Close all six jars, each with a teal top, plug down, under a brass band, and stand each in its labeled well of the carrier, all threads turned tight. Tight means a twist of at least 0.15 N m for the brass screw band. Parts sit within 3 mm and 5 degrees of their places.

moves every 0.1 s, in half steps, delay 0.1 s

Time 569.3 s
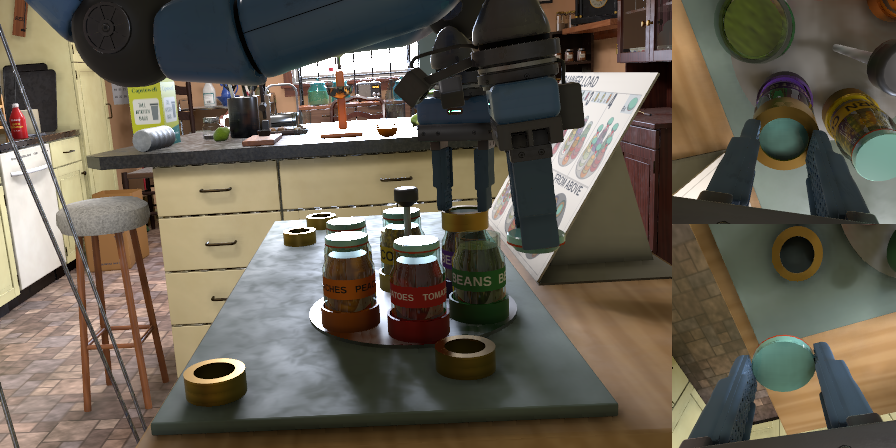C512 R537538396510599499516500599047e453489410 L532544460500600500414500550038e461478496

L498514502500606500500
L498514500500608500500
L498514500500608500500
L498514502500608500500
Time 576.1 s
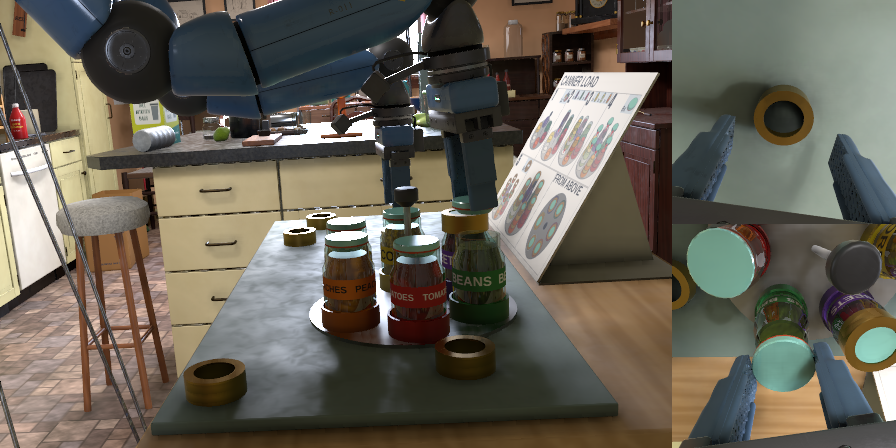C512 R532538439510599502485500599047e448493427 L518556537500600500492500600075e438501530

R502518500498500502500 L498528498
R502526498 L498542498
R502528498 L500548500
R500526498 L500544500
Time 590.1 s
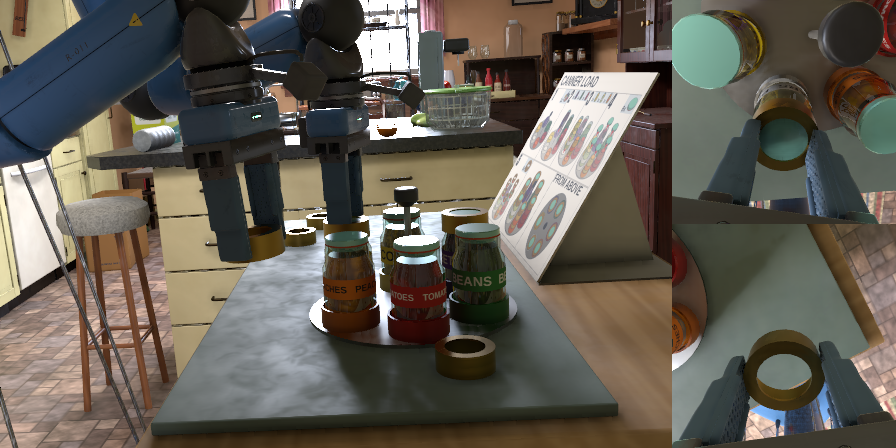C512 R475539407508600499460502408055e398510418 L496544460501600500468500405038e432501504

hold
R508502499
R512504499
R514504497
R510504497
hold
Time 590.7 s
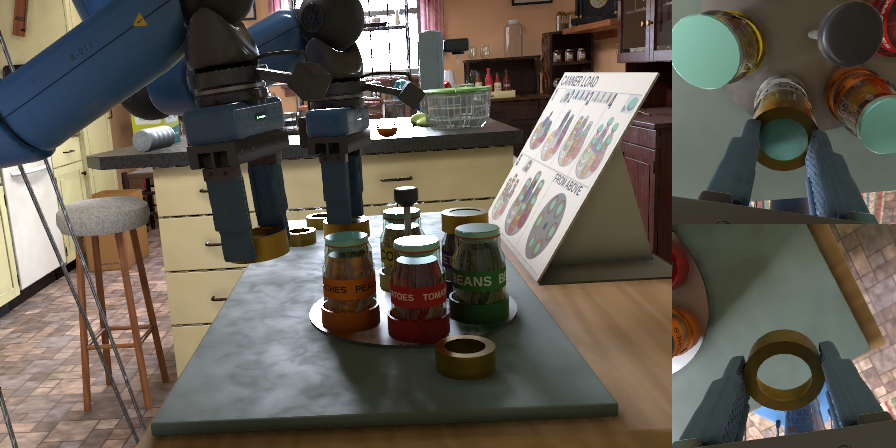C512 R476539407508600499460502408055e399510418 L496544460501600500468500405038e432501504

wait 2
L498520502
R508502499 L498500502
R519502506500498502500 L498484502500496502500
R532500517500496502500 L497472508500484500537
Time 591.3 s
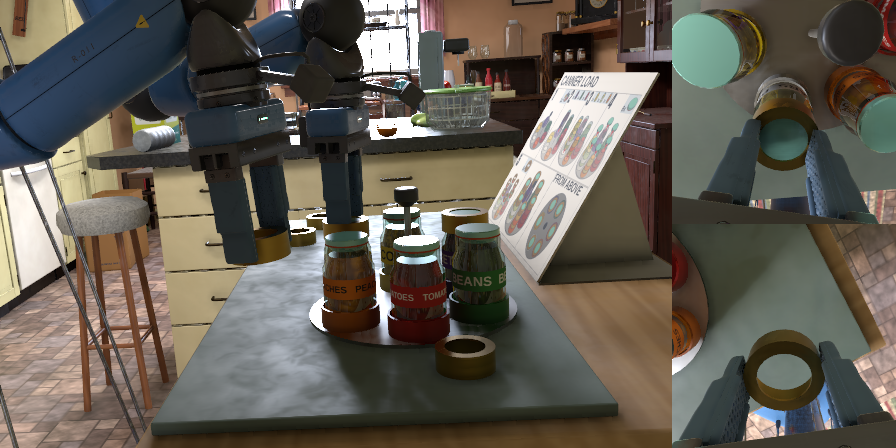C512 R477540407508600499460502408055e399510418 L496544460500600500468500405038e432501504

R553498533500490502500 L491474531500454500500
R575498547502486504500 L485488558500424500500
R594498557501484506500 L483504576500406500500
R602500559501484508500 L482516584500398500500
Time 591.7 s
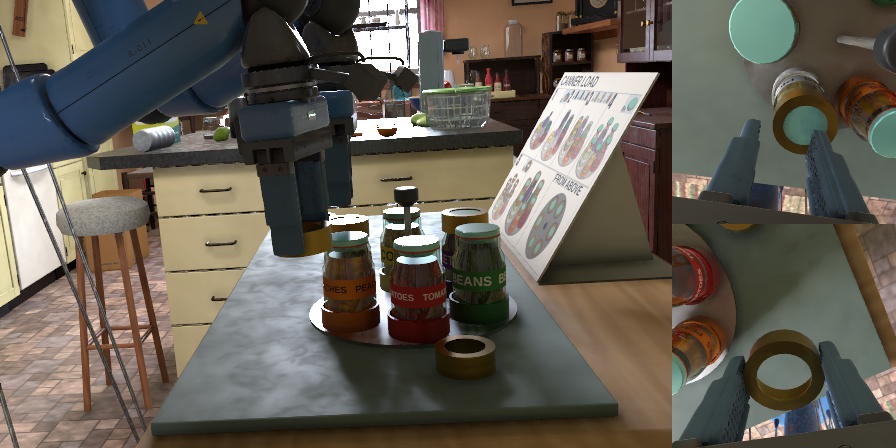C512 R488540413505600500467502406055e411509418 L495539466500600500501500400042e430503507

R600500557501484508500 L482522588500394500500
R589500550500484504500 L480520586500394500500
R564500536500488500500 L478518586502394502500
R536498523502494498500 L476518587502394502500
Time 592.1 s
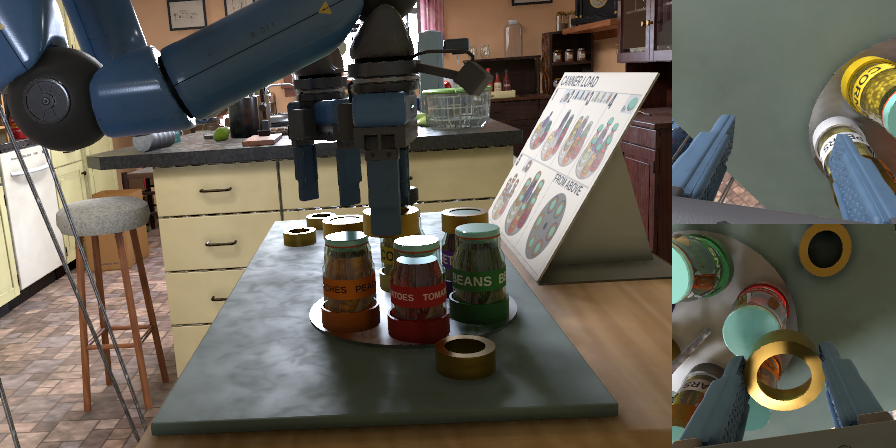C512 R510540426499600500479500402055e433502421 L491543485500600499572499431075e420507517

R515498509 L476518585502394500500
R502500502 L478518584502394500500
L480518586500394500500
L482520586500394500500
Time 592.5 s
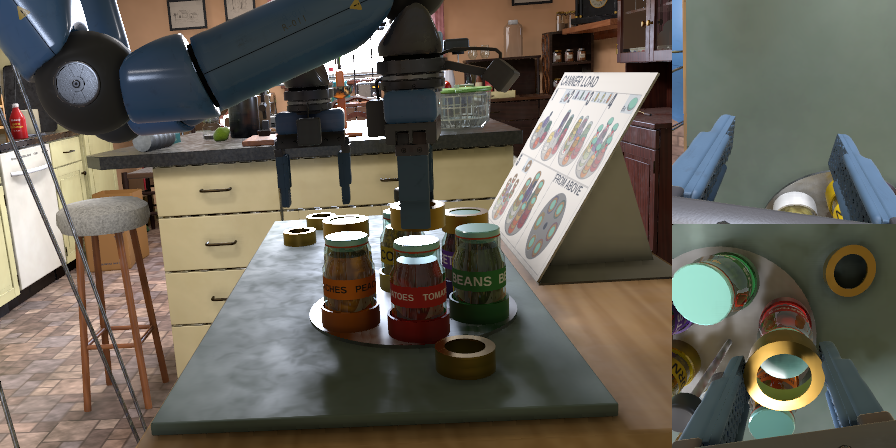C512 R515540429500600501481501402055e438499422 L486547505500600500600500505075e411509524

L482520586502396500500
L480518586502396502500
L478518586500394500500
L480518584502394500500
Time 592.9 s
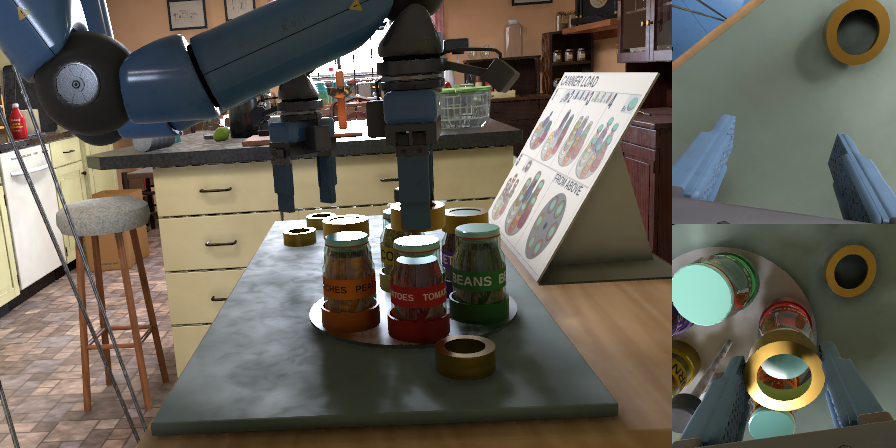C512 R515540429500600501481501402055e437499422 L482551524500600499565501576075e404510526

L479518580502400502500
L483516574502412500500
L489512553502436500500
L493506531500460500500
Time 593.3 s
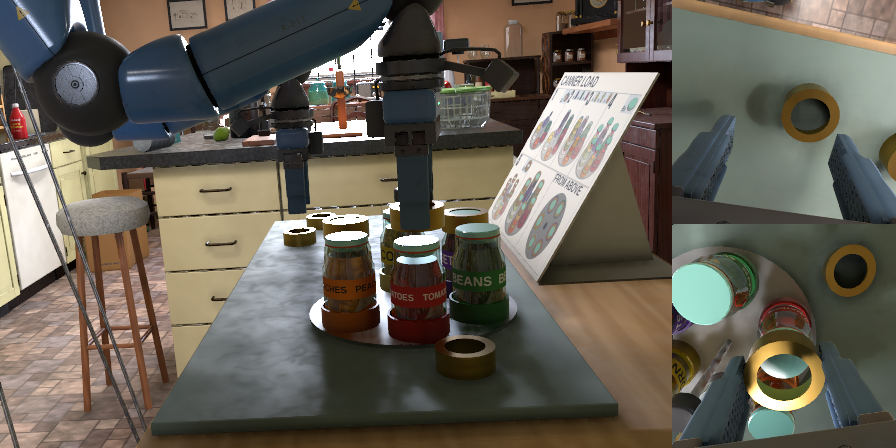C512 R515540429500600501481501402055e437499422 L477555542500600499495501600075e400510527

L497502514500480500500
hold
hold
hold
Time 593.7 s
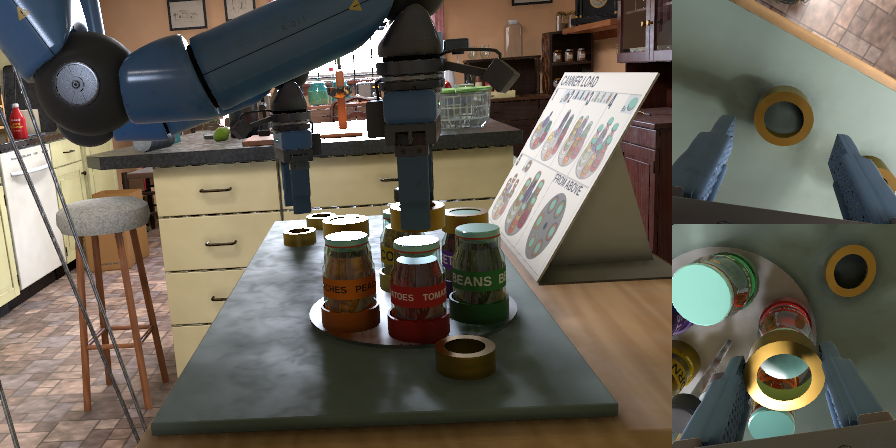C512 R515540429500600501481501402055e437499422 L476556546500600499476501597075e400510527

hold
hold
R496498500
R494496503
R494498503
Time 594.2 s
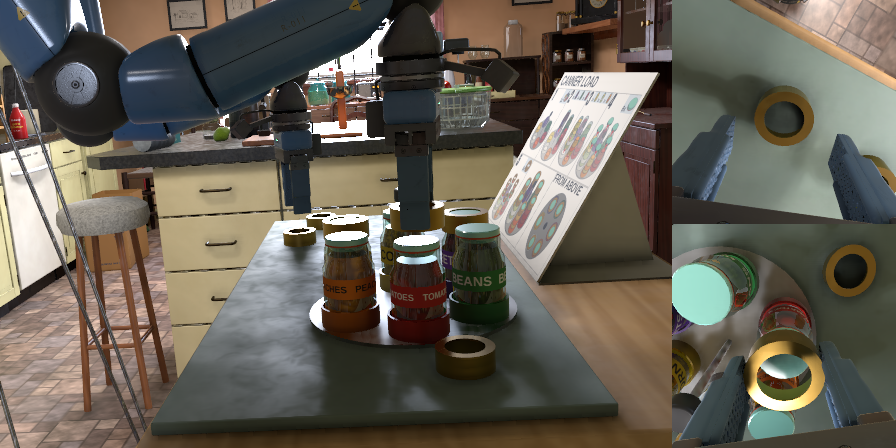C512 R515540429500600501481501402055e437499422 L476556546500600500476500597075e400510527

hold
hold
hold
R502510498498498500500 L500514500
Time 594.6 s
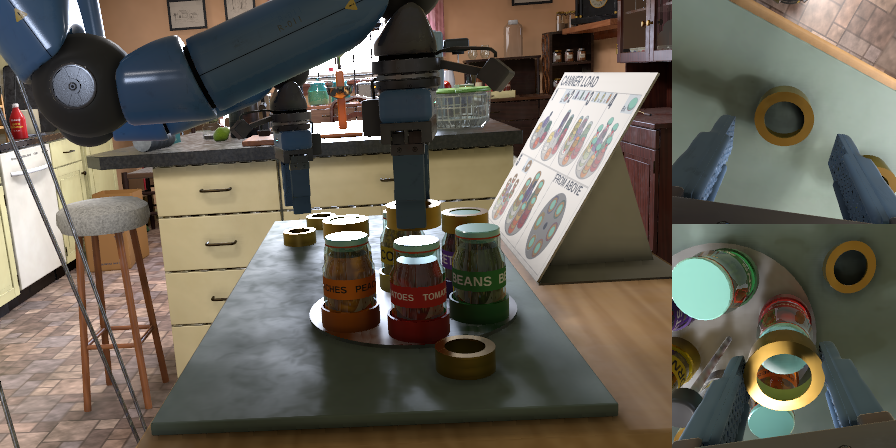C512 R514539429500600501481501402055e437500422 L476556546500600500477500597075e400510527

R502520498 L500528500502500500500
R500526500 L498542500
R498530500 L500550500
R500526500 L500544500
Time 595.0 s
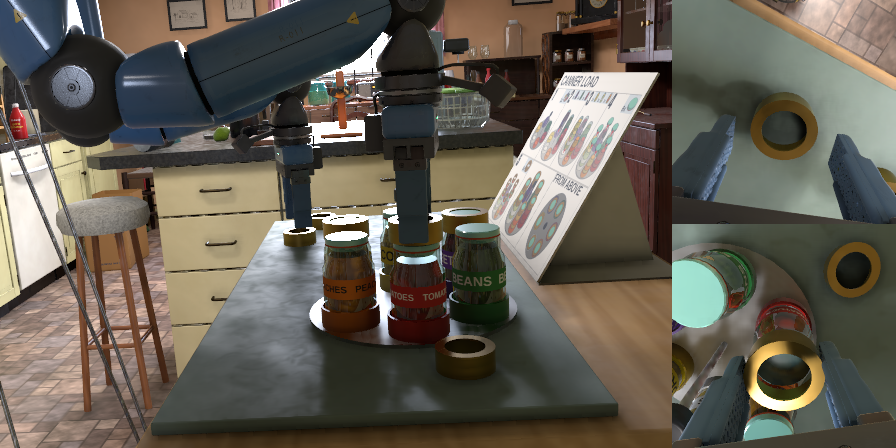C512 R514544429500600500482500402055e436500422 L476563546500600500477500597075e399510527

R500520500500504500500 L500532500500500500470
R500512500500528500500 L500518500
R498508500500556500500 L500508502
R500508500500582500500
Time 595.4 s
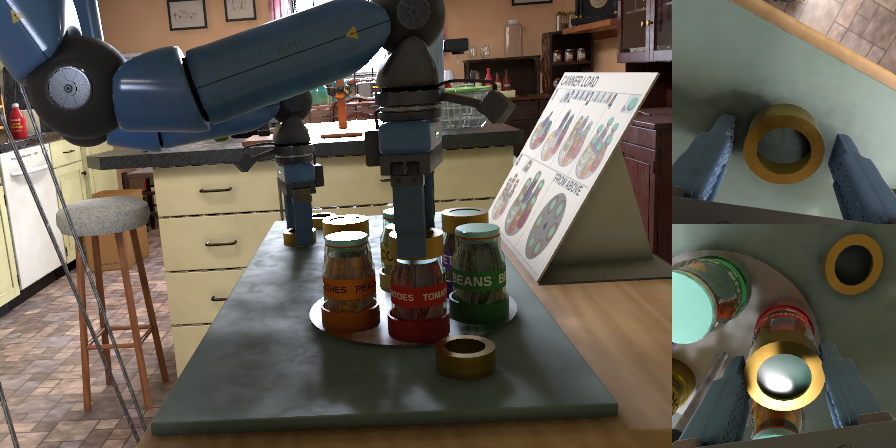C512 R514547429500600499468500405055e436500422 L476569546500600500477500597075e399510527

R500508498502598500500
R498508498502604500500
R498508500500606500500
R498508500500608500500
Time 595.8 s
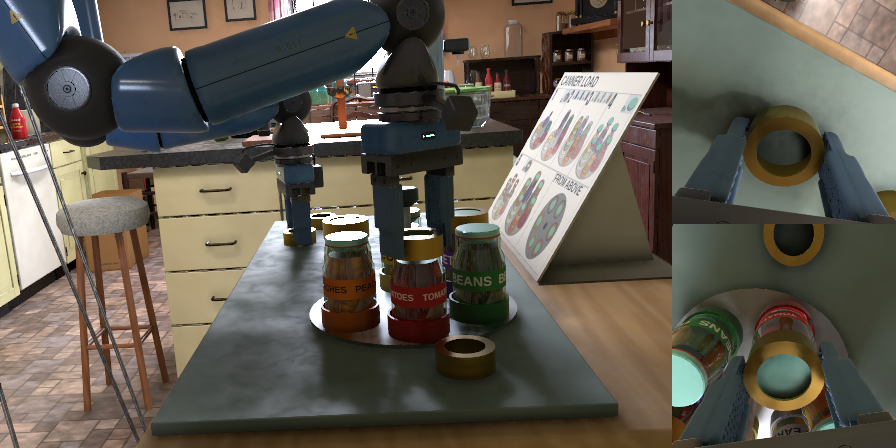C512 R514547429500600500413500451055e436500422 L476570546500600500477500597055e399510527

R498508500500608500500
R498508500500608500500
R498508500500606500500
R498508500500606500500
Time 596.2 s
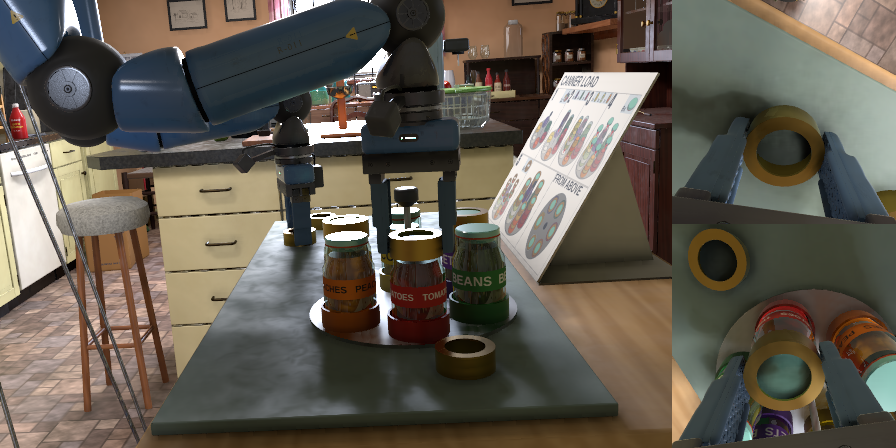C512 R514547429500600500404500529055e436500422 L476570546500600500477500597055e399510527

R498508500500608500500
R498508500500606500500
R500508500500606500500
R500508500500608500500
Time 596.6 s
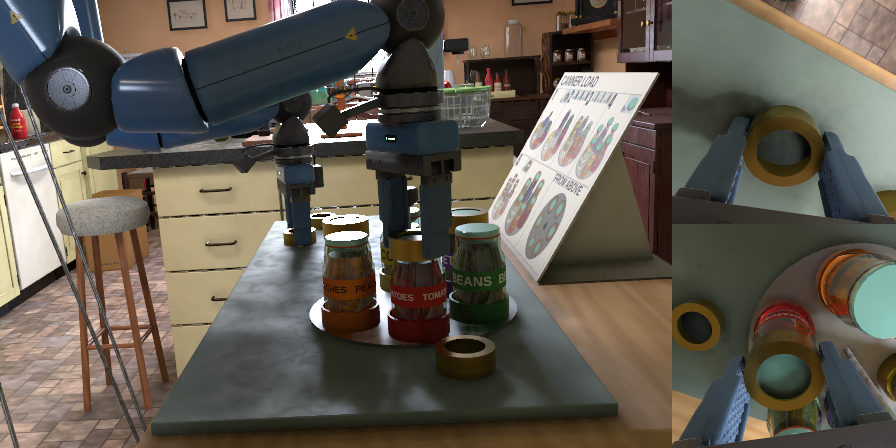C512 R514547429500600500455500589055e435500422 L476570546500600500477500597055e399510527

R498508500500608500500
R500508500498606500500
R500508500498606500500
R500508500500608500500
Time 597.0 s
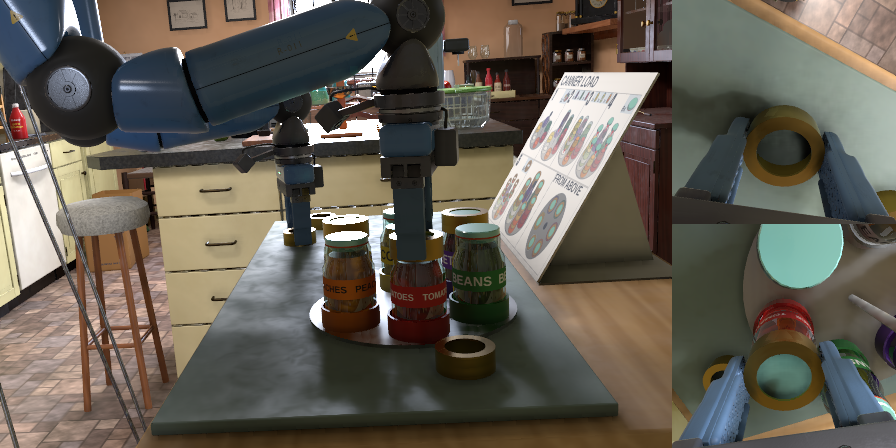C512 R514548429500600500533500594055e436500422 L476570546500600500477500597055e399510527

R500508500500608500500
R500508500498606500500
R500508500500606500500
R500508500500606500500
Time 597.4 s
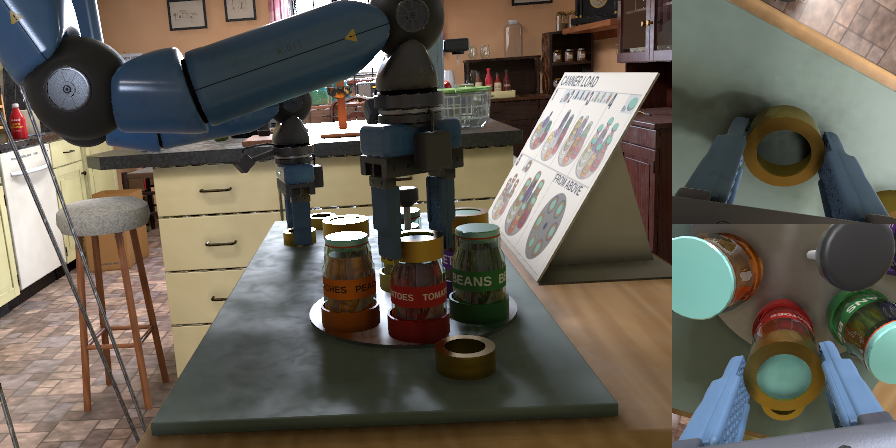C512 R514548429500600500591500541055e435500422 L476570546500600500477500597055e399510527

R500508500500606500500
R500508500500608500500
R500506500500608500500
R500506500500606500500
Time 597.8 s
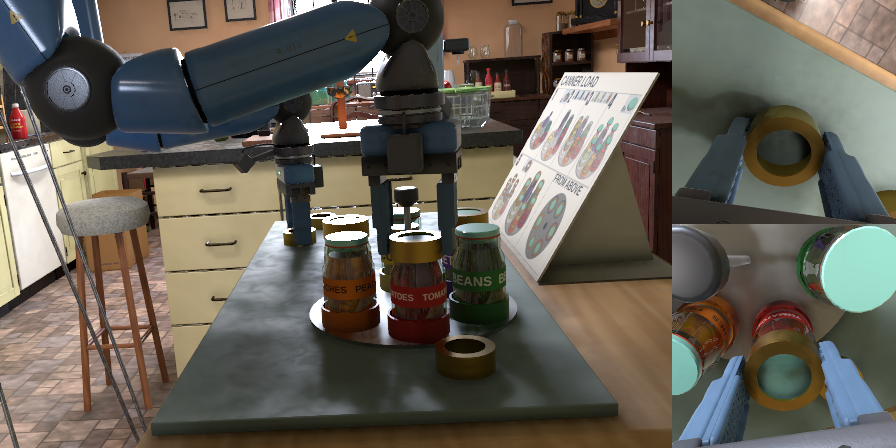C512 R514548429500600500593500463055e435500422 L476570546500600500477500597055e399510527

R500504500500604500513
R500504500500592500500
R500502500500574500500
R500502500500542500500
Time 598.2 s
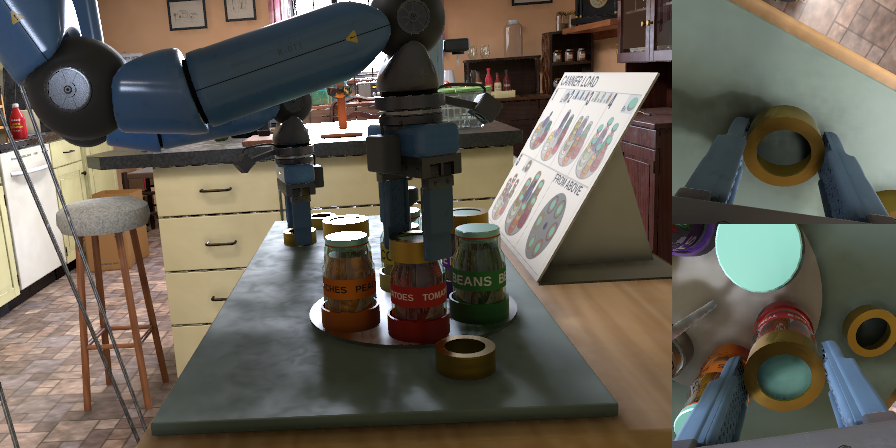C512 R514548429500600500545500411066e435500422 L476570546500600500477500597055e399510527

hold
R500498500500502500500
hold
hold
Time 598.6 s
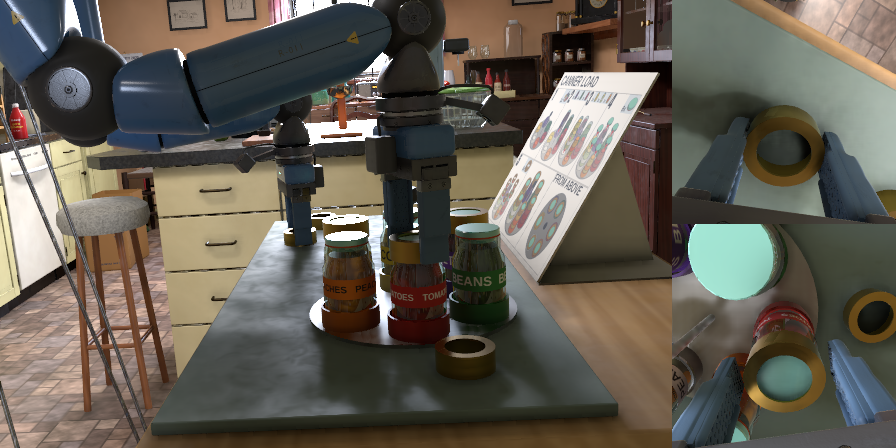C512 R514548429500600500534500406068e435500422 L476570546500600500477500597055e399510527

hold
R500490498500470500500 L500486498500496500500
R498482498500436500500 L503470494500488500500
R498474500500412500500 L513462471500464500500
R498472500500398500470 L527460445500440500500
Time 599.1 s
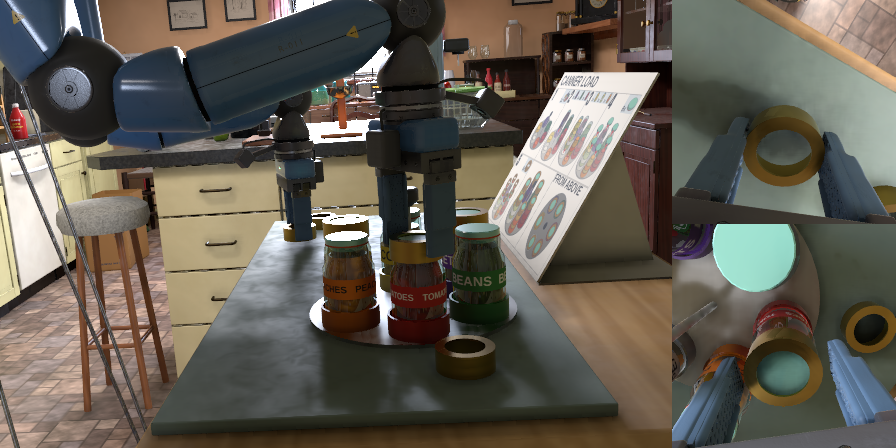C512 R514546429500600500555500416068e436500422 L477566545500600500472500596055e399510527

R500482500500396500500 L537462426500424500500
R500496500500400502500 L542466418498414500500
R500500500500402502500 L544466413498410498500
R500500500500404500500 L544466413498410498500
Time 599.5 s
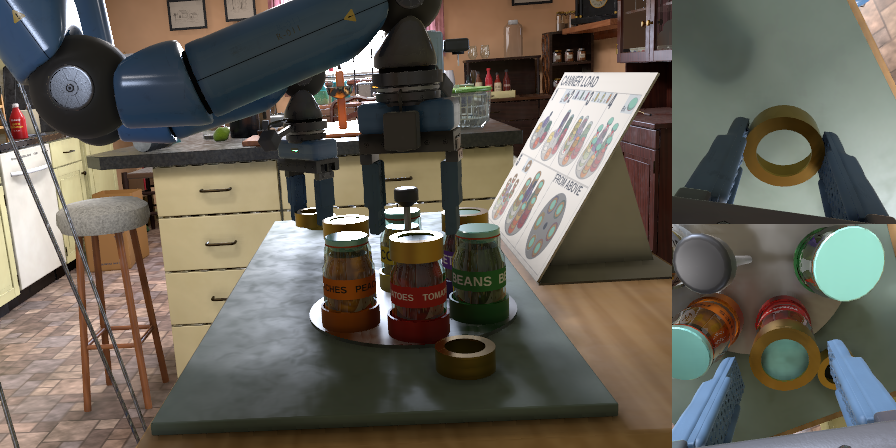C512 R514542429500600500598500478061e436500422 L484558531500600501426499568055e405510527

R500500500500402500500 L544466411498410500500
R500500500500400500500 L544464409498408500500
R500500500500398500500 L546462409500406500500
R500500498500396502500 L547462407500404500500
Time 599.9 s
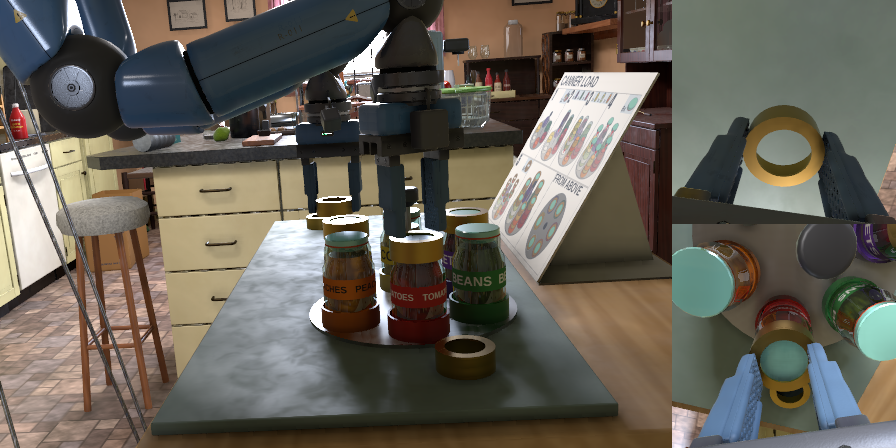C512 R514542429500600500586500551038e436500422 L494551511500600500400500505055e417508524

R500500498500394502500 L545464407500404498500
R500500500500392500500 L540468416498412498500
R498500500500390500500 L535472428498426498500
R498498500500388500500 L524478452500448500500
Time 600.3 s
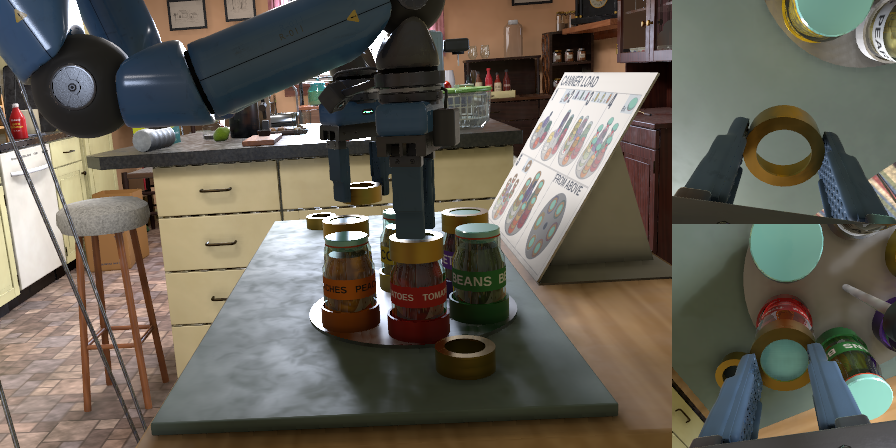C512 R514543429500600500523500597038e436500422 L504543491500600501421500439055e430504516

R498498500500388500500 L513486471500468500500
R500498502500388500500
R500500502500388500500 L502498498498496498500
R500500500500388500500
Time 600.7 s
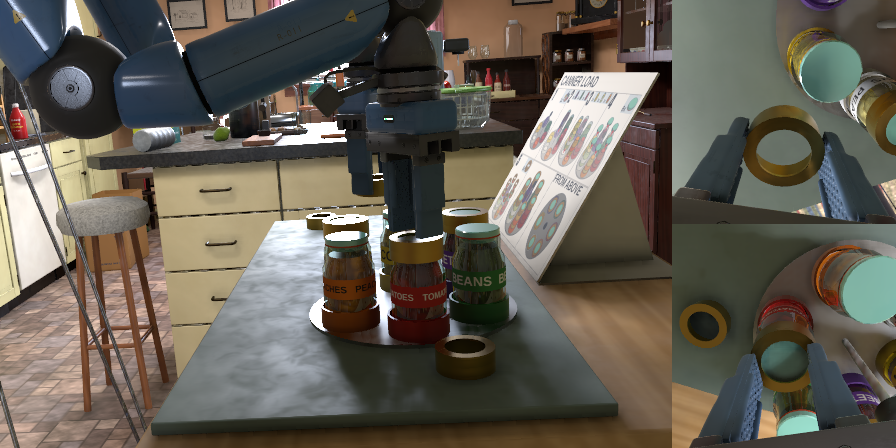C512 R514543429500600500442500581038e436500422 L507540484500600501440500420055e435501512

R498500500500388502500 L500500500500500500500
R500502500500388500500
R500504500500392500500
R498504500500406500500 L498500500
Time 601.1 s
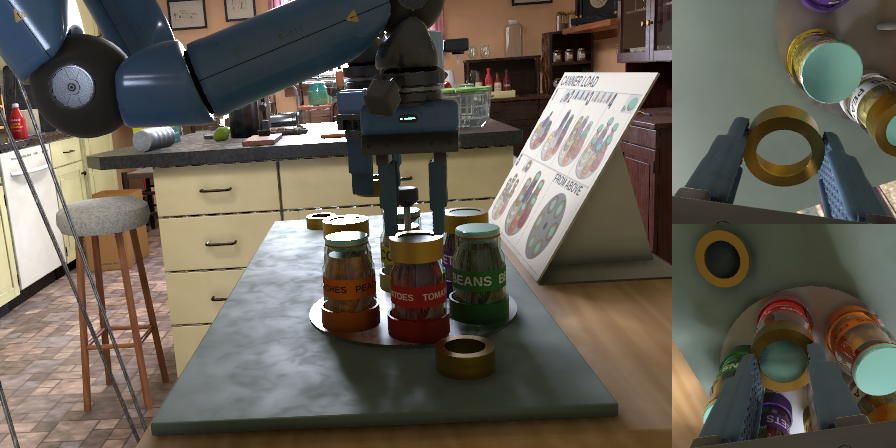C512 R514543429500600500400500509038e436500422 L508540484500600500440500420055e435501512

R500504500500434500500
R500508500500492500500
R500510500500548500500
R500512500500586500500
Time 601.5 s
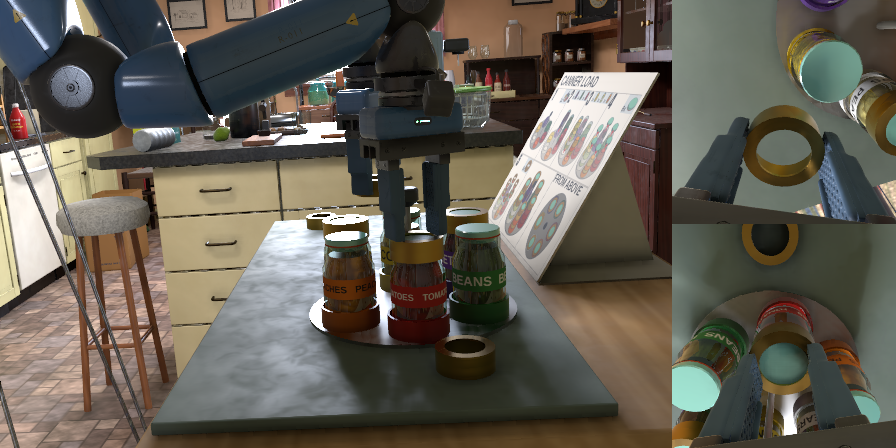C512 R514544429500600500406500466038e436500422 L507540484500600500440500420055e435501512

R500512500500606500500
R500512500500614500500
R500512500500614500500
R500512500500614500500
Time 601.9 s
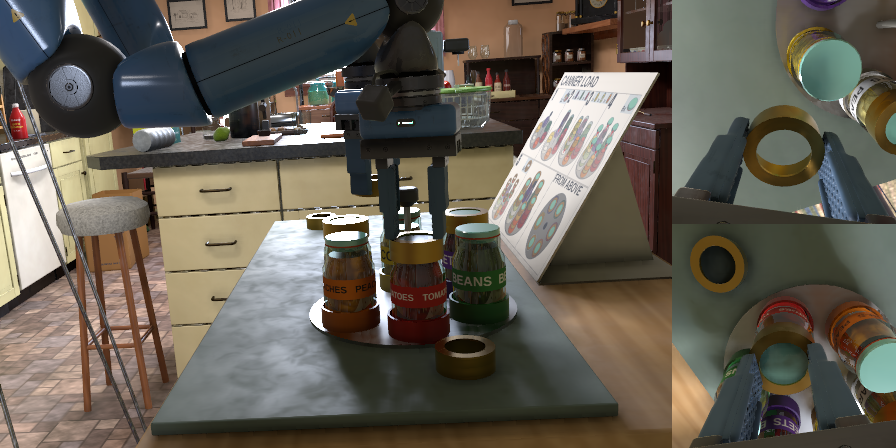C512 R514544429500600500407500537038e436500422 L507540484500600500440500420055e435501512

R500512500500614500500
R500512500500614500500
R500512500500614500500
R500512500500614500500
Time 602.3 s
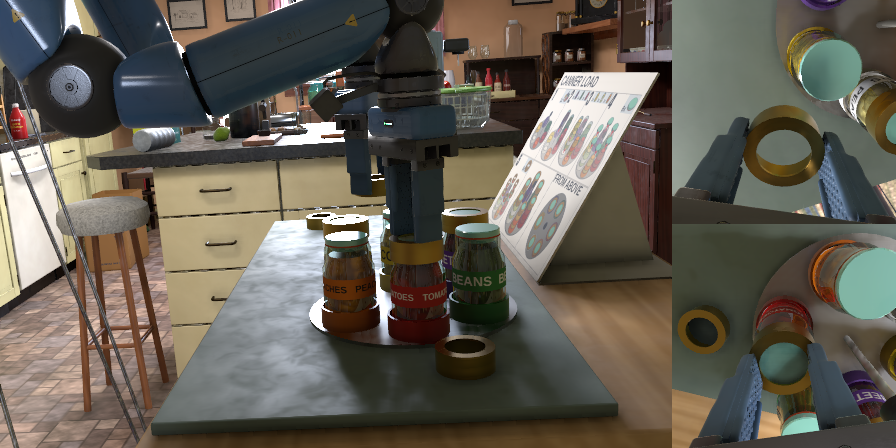C512 R514544429500600500466500594038e436500422 L507540484500600500440500420055e435501512

R500512500500614500500
R500514498500614500500
R500518498500614500500
R500522498500614500500
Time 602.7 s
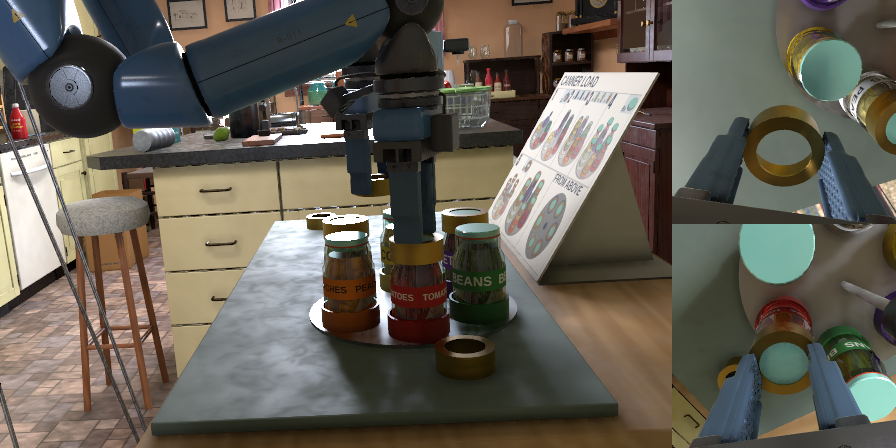C512 R514544429500600500548500588038e436500422 L507540484500600500440500420055e435501512

R500526498500614500500
R500532498500614500500
R500536498500614502500
R500538498500614502500
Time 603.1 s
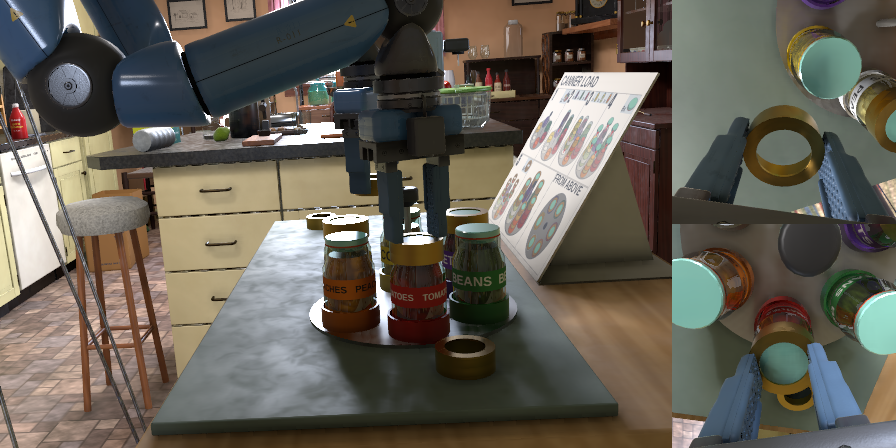C512 R514544429500600500598500522038e436500422 L507540484501600500440500420055e435501512

R498542498500612500500
R498542498500602500500
R498542498500590502500
R498542498500580502500
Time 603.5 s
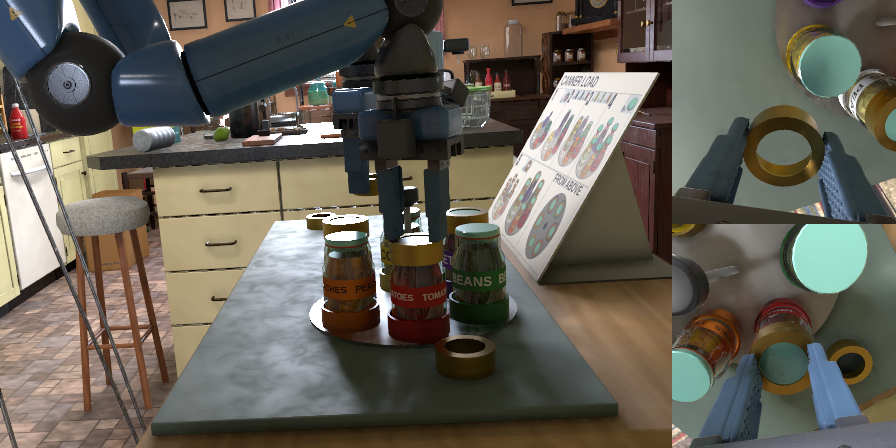C512 R514544429501600500583500444038e437500422 L506540484501600500440500420055e435501512

R498542498500570502500
R498542498500558502500
R498542496500546502500
R500542496500528502500
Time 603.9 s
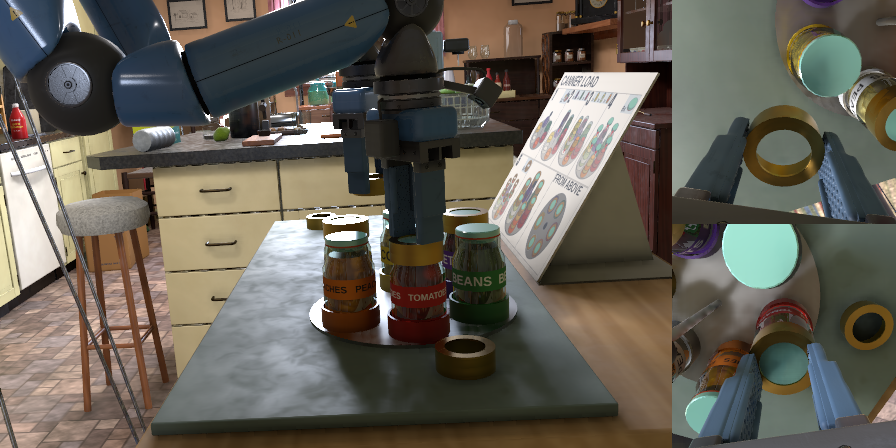C512 R514544429501600500545500411038e437500422 L506540484501600500440500420055e435501512

hold
R498542498
hold
hold
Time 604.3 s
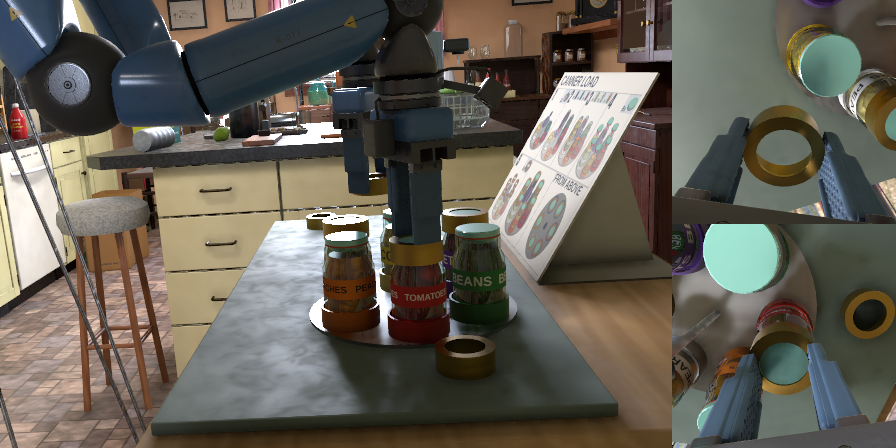C512 R514544429501600500535500406038e437500422 L506539484501600500440500420055e435501512

hold
L510504497
L514506497
L514506497
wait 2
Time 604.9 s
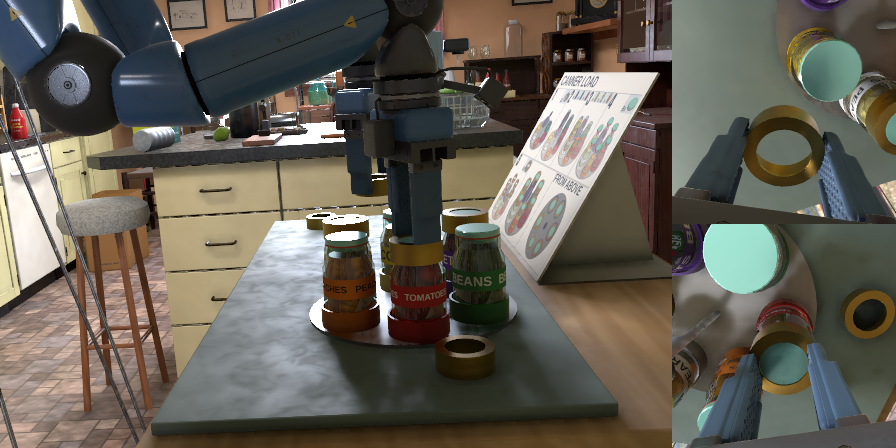C512 R514544429501600500535500406038e437500422 L507540484501600500440500420055e436501512

R498520498
R498502496500500502537 L510504497
R501490494500488502500 L513502487500502502500
R503478490500470500500 L512500475500504500500
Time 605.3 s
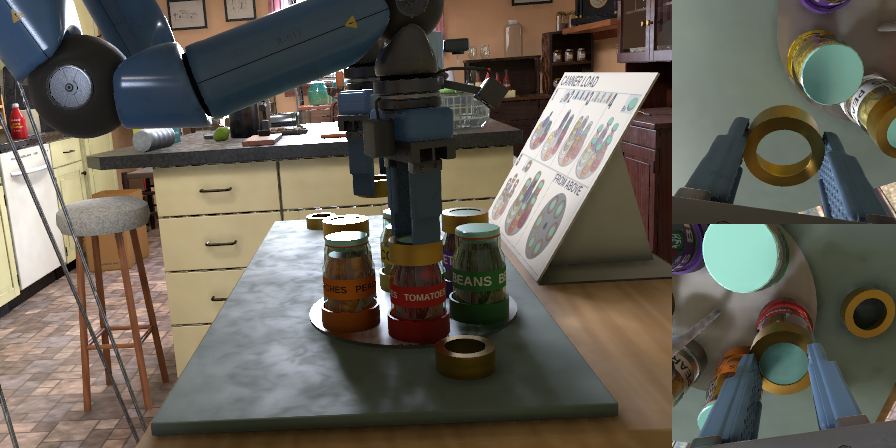C512 R514544429500600500536500407038e436500422 L508540484500600500440500420055e436501512

R508476473500438498500 L518498456500506500500
R510482459500410500500 L523498446500508500500
R514492453500394500500 L522498452500508498500
R518504454500388500500 L519502466500506498500
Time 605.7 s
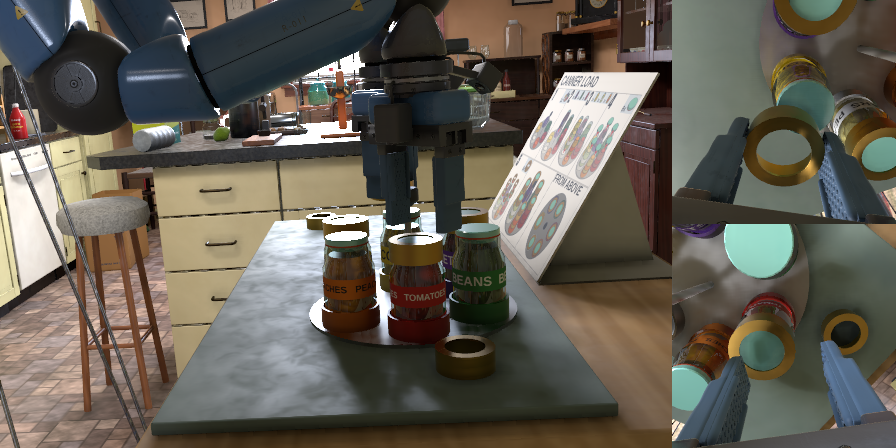C512 R516540423500600500572500431065e438499420 L512540475499600500437500423055e442497507

R518520460500388500500 L510502483
R515530464500388500500
R511536469500388500500
R509542469500388500500
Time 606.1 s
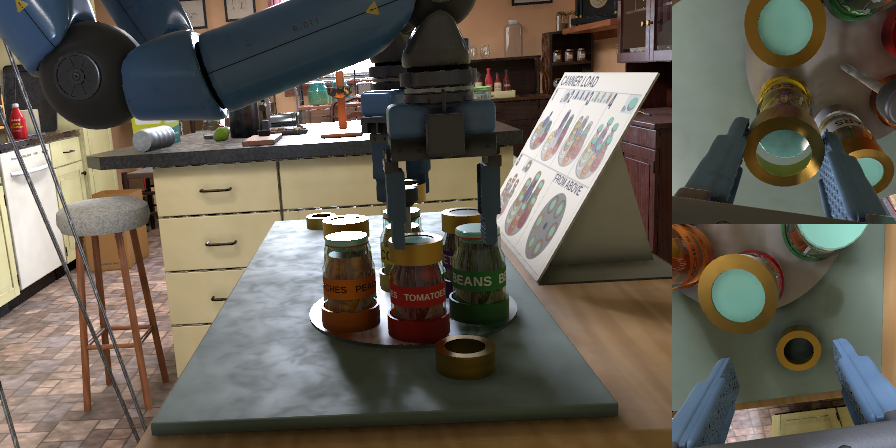C512 R520544414500600500600500509075e441498417 L515540470500600501435500424055e444495505

R509546469500388498500
R509544471500396498500
R508534479500420500500
R505522485500448500500
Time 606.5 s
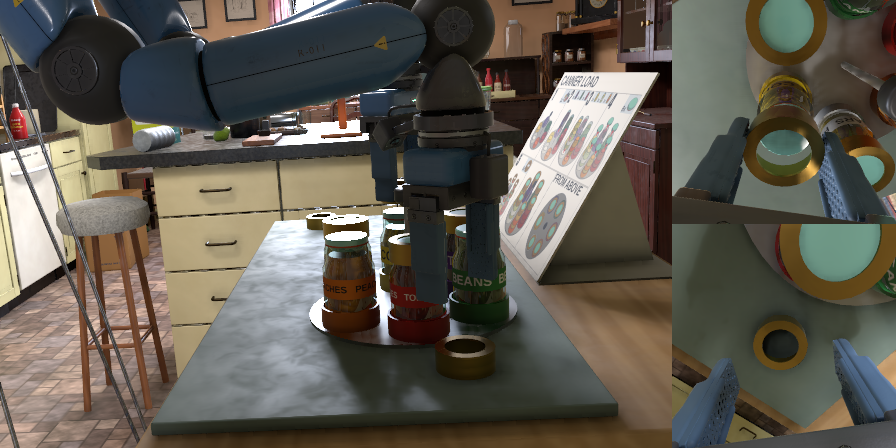C512 R522553408500600500560500580075e442496415 L515540470500600500435500424055e444495505

R503510494500474500500
hold
hold
hold
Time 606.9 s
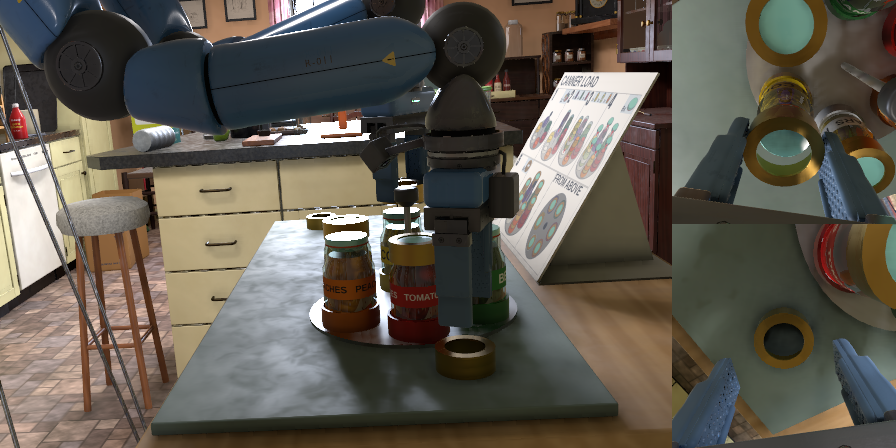C512 R523556405499600500539500592075e444496414 L515540470500600500435500424055e444495505

hold
hold
L498500500
L494498501
L492496503
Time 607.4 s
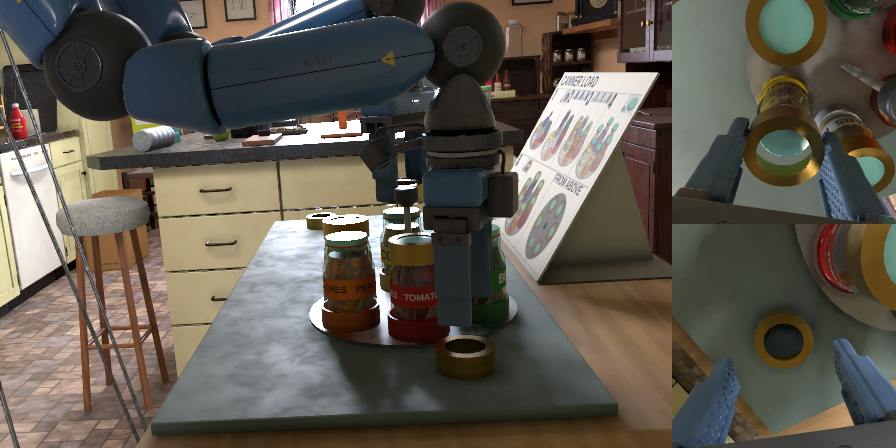C512 R523556406499600500540500592075e444496414 L515540470500600500435500424055e444495505

hold
hold
hold
R498512500500498498500 L502508498
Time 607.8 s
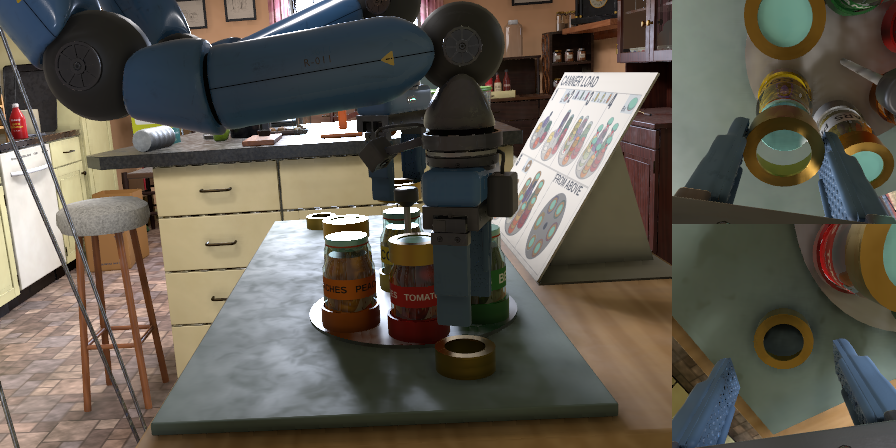C512 R523556406499600500540500592075e444496414 L514540471500600500435500424055e443496505

R498526500 L502518498
R498542500 L502526498498500500500
R498550500 L500528500
R498544500 L500526500
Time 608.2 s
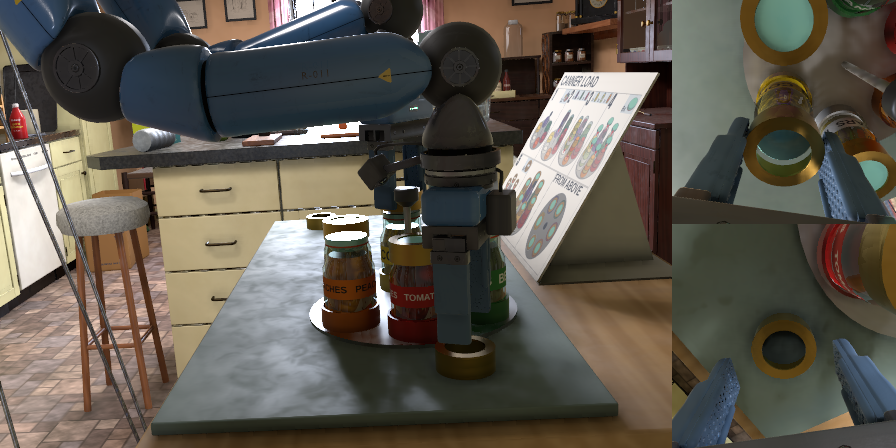C512 R522562406500600500539500592075e443496414 L514543470500600500435500424055e443496505

R500532500498500500470 L500522500500506500500
R500518500 L500512500500528500500
R500510500 L498508500500556500500
R500504500 L498508500500582500500
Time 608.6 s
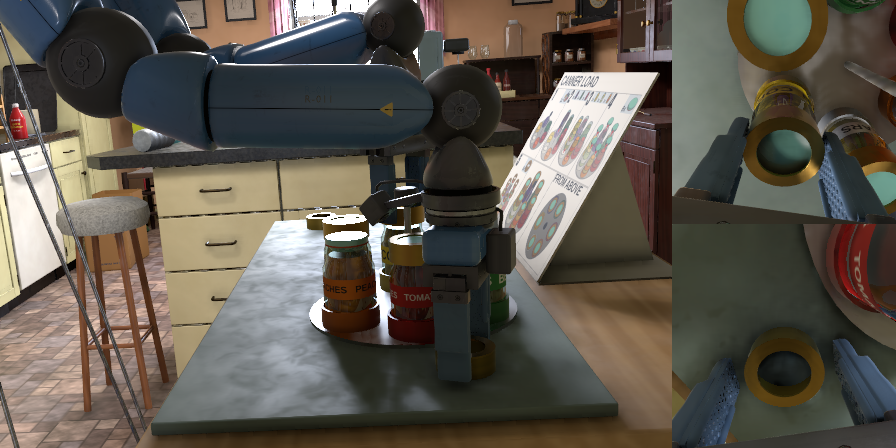C512 R522569406500600499539501592074e444495414 L514547470500600500428500430055e443496505

L498508500500598500500
L498508500500606500500
L498508500500608500500
L498508500500608500500
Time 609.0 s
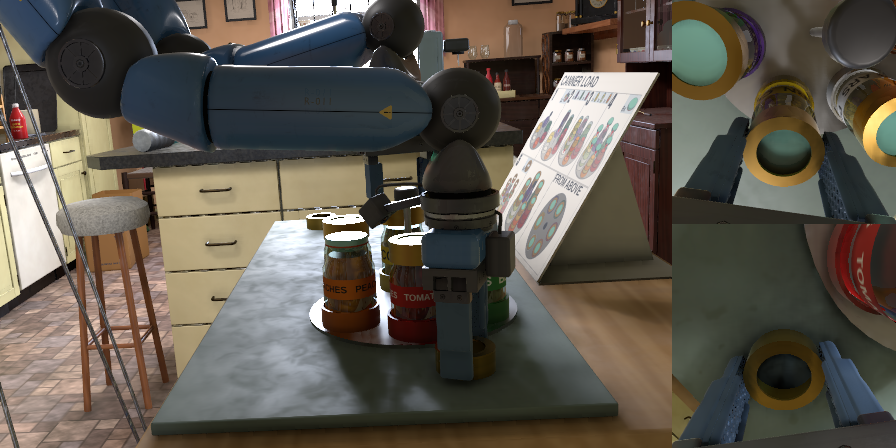C512 R522570406500600499539501592055e444495414 L514547470500600500400500492055e443496505

L498508500500606500500
L498508500500606500500
L498508500500608500500
L498508500500608500500
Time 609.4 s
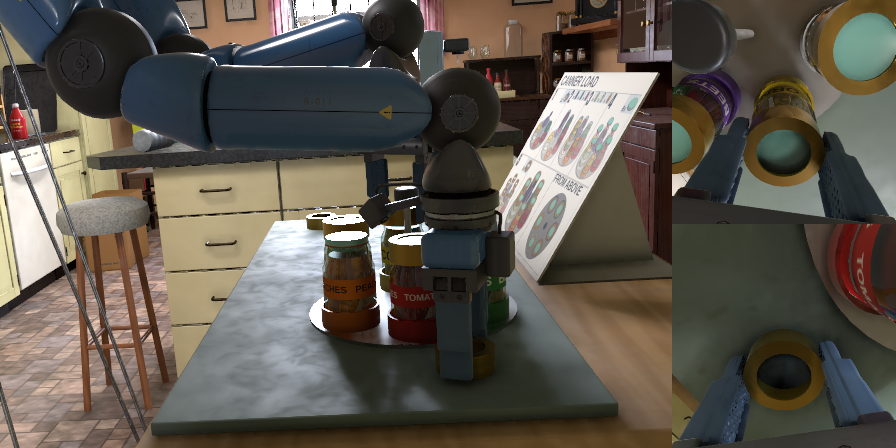C512 R522570406500600499539501592055e444495414 L514547470500600500425500567055e443496505

L498508500498606500500
L496508500498608500500
L496508500500608500500
L498508500500606500500
